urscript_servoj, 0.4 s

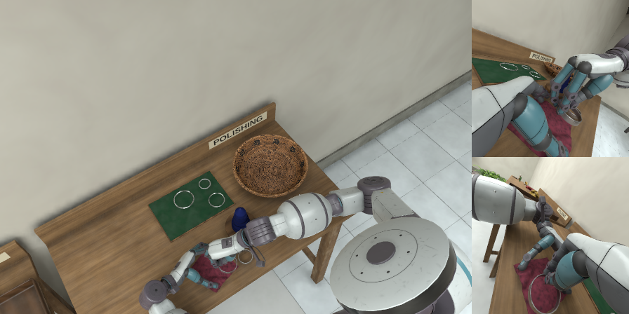R joints 64 32 -71 118 32 -56 28, 559 122 59, 11 16 -98, 59 79 19, 0, tips 20 48 154, 30 63 155, 5 62 154. L joints 28 21 -2 93 89 -85 -12, 570 136 20, -46 -71 -53, -79 60 -11, 119, tips 25 10 151, 30 -130 153, 6 -130 154. Torso joints 505. Base. Camera -5 421 1619, 46 -34 -82, -63 -78 -4
servoj([1.1129, 0.5569, -1.2362, 2.0672, 0.5631, -0.9798, 0.4837]) # right
rq_move(255) # right
set_thumb([0.020, 0.048, 0.154]) # right
set_index([0.030, 0.063, 0.155]) # right
set_middle([0.005, 0.062, 0.154]) # right
servoj([0.4888, 0.3661, -0.0356, 1.6302, 1.5514, -1.4815, -0.2145]) # left
rq_move(0) # left
set_thumb([0.025, 0.010, 0.151]) # left
set_index([0.030, -0.130, 0.153]) # left
set_middle([0.006, -0.130, 0.154]) # left
set_torso([0.505])
set_base([0.000, 0.000, 0.0000])

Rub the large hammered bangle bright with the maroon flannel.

servoj([1.1637, 0.4732, -1.2761, 1.9594, 0.6411, -1.0856, 0.4538]) # right
set_thumb([0.026, 0.088, 0.135]) # right
set_index([0.028, 0.036, 0.142]) # right
set_middle([0.007, 0.050, 0.148]) # right
servoj([0.4867, 0.3666, -0.0398, 1.6265, 1.5417, -1.4801, -0.2125]) # left
rq_move(30) # left
set_thumb([0.018, 0.008, 0.151]) # left
set_index([0.030, -0.130, 0.154]) # left
set_middle([0.002, -0.123, 0.155]) # left
set_base([0.000, 0.000, 0.0001])
